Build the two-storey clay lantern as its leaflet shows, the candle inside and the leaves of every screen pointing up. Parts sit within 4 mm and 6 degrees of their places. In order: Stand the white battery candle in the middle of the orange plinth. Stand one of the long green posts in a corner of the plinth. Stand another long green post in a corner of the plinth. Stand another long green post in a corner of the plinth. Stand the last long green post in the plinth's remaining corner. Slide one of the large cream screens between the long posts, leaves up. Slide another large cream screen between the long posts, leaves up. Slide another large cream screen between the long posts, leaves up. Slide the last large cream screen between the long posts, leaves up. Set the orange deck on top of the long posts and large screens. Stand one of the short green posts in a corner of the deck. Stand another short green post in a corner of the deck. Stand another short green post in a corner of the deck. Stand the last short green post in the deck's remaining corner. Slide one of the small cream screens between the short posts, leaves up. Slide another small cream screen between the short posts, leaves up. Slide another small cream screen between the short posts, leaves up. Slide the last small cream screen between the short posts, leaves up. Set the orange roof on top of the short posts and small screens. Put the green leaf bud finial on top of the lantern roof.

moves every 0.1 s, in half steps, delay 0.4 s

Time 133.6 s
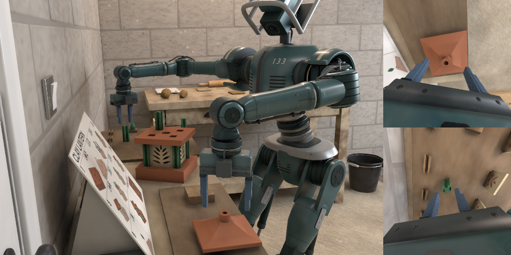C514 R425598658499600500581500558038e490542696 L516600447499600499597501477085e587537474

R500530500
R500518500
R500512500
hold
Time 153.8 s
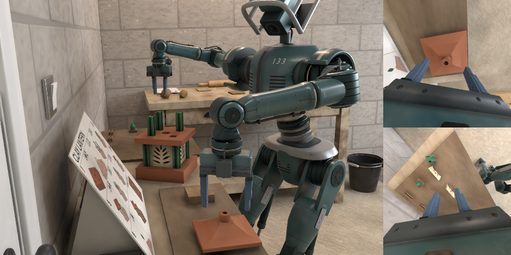C514 R462573694500600501596501473038e530534718 L516600447499600499597501477085e587537474

R493568532
R496550510
R497534503
R497520500
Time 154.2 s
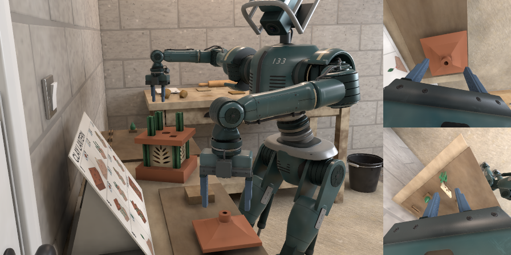C514 R458587712500600501596500473038e533533719 L516600447499600499597501477085e587537474

R500512500
R500506497
R501502499
hold
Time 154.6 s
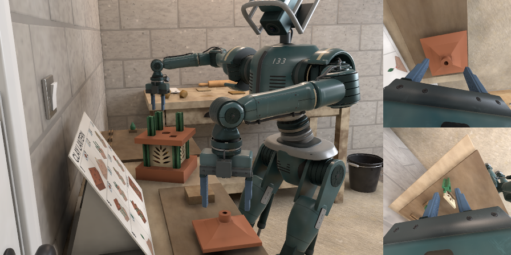C514 R458596715500600501596501473038e532533719 L516600447499600499597501477085e587537474

hold
R500508503500502500500
R500518503500504500500
R500530503
R500538500
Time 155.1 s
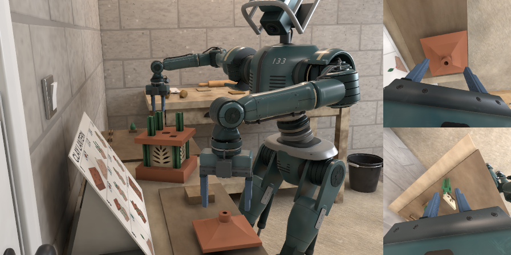C514 R458597715499600501596501473038e532533719 L516600447499600499597501477085e587537474

R500538500
R500530500
R500518500
R500510500
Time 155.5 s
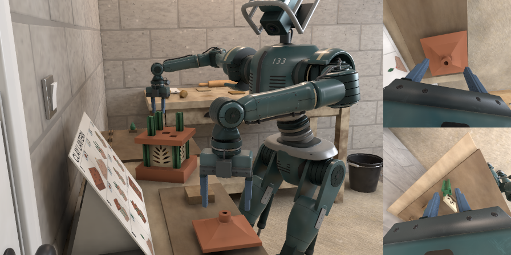C514 R458601715500600501596501471038e532533719 L516600447499600499597501477085e587537474

hold
hold
hold
R500500500500502500479
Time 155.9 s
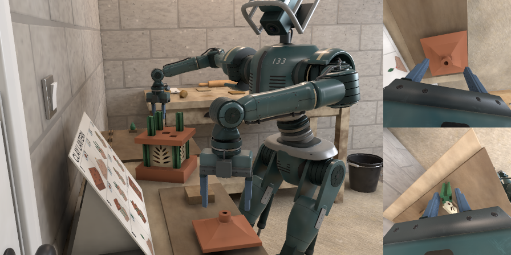C514 R458607715500600501596501471038e531534719 L516600447499600499597501477085e587537474

hold
hold
hold
hold
hold
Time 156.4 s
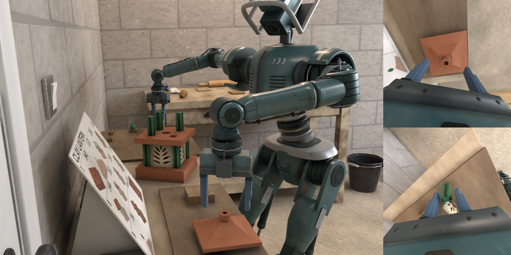C514 R458608715500600501596501471035e530534718 L516600447499600499597501477085e587537474

R500492500500500500493e504506501
R500476500500500500504
R501450499
R501424496
R503414484
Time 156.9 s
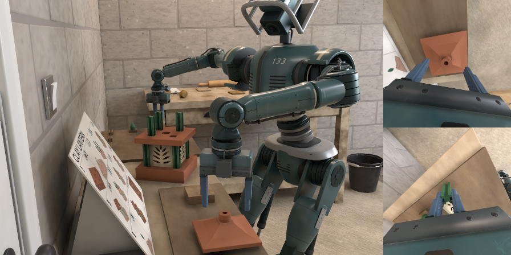C514 R458608715500600501596501471022e530534718 L516600447499600499597501477085e587537474

R508422467500498500500
R514446445
R521470422e504504501
R525488407
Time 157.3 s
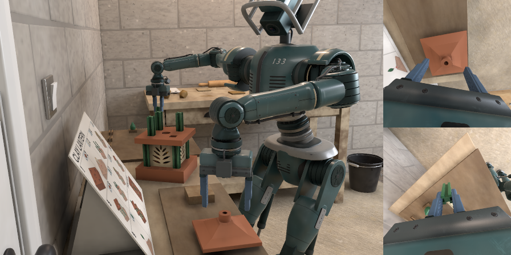C514 R458596715499600501596501471022e532534719 L516600447499600499597501477085e587537474

R528496396499500499500
R528504394
R528510394
R523526408
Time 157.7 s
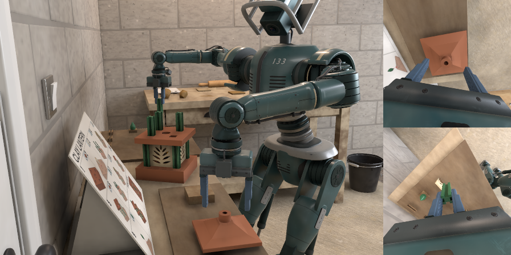C514 R461586702499600502596501471022e534532719 L516600447499600499597501477085e587537474

R519544428
R512550454
R507544477
R502522491e499506501
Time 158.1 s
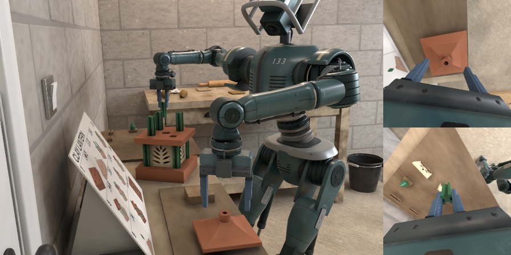C514 R467587680499600502596501471022e532532719 L516600447499600499597501477085e587537474

R500488497e503506503
R500450492e497506500
R502418483e493504499
R504402469e474508493
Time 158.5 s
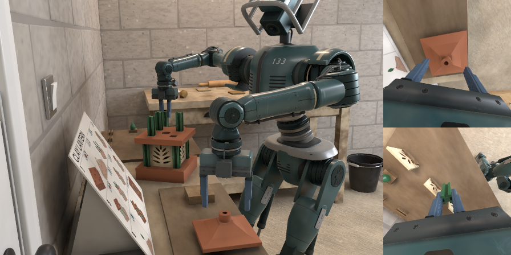C514 R469596671500600502596501471022e527532718 L516600447499600499597501477085e587537474

R509402451e455514487
R509408433
R510422420
R508438422
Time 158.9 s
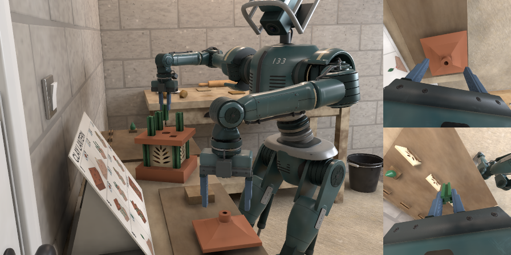C514 R469584669499600501596501471022e527534717 L516600447499600499597501477085e587537474

R507462442499500499500
R506480460
R504484466
R504484466
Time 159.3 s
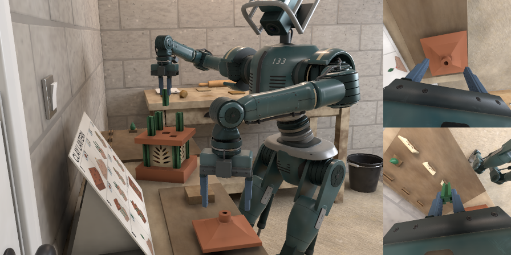C514 R471566654499600501596502471022e514536713 L516600447499600499597501477085e587537474

R504486466
R506484454
R508480437
R509476424e449472446
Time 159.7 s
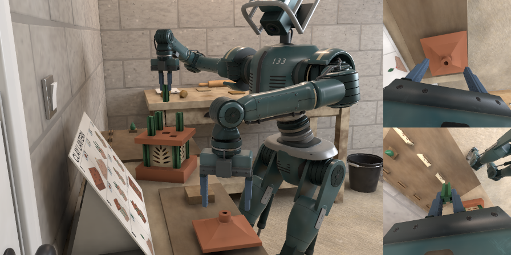C514 R472561645499600501596501471022e503537707 L516600447499600499597501477085e587537474

R509476412e447456436
R511480397
R513484386499498499500
R515486384e452456409
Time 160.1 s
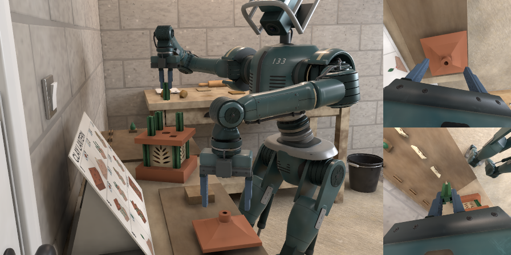C514 R473557634499600501596501471022e494538699 L516600447499600499597501477085e587537474

R515490384e465444410
R513492386e472448402
R513496383e474464397
R513500383
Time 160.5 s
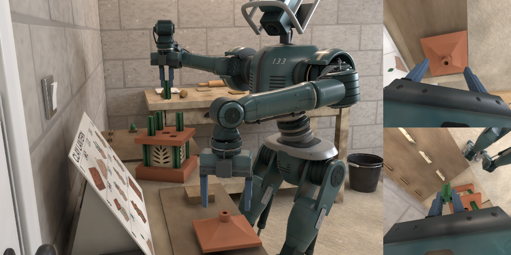C514 R475553613500600501596501472022e482530683 L516600447499600499597501477085e587537474

R513506386
R512512387
R511524389
R511540395e505504405
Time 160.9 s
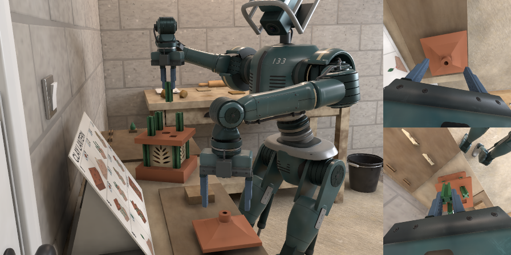C514 R478552588499600501596501472022e475520662 L516600447499600499597501477085e587537474

R509554414
R507564439
R502556467
R499542486
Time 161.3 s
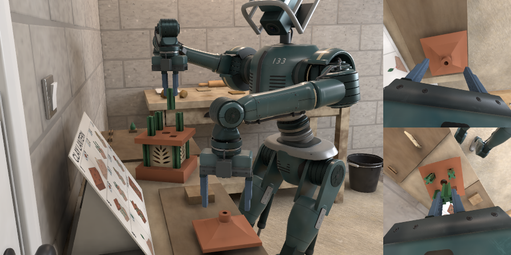C514 R481555565499600501596501472022e473517639 L516600447499600499597501477085e587537474

R498528496
R500522500
R500514500
R500510500
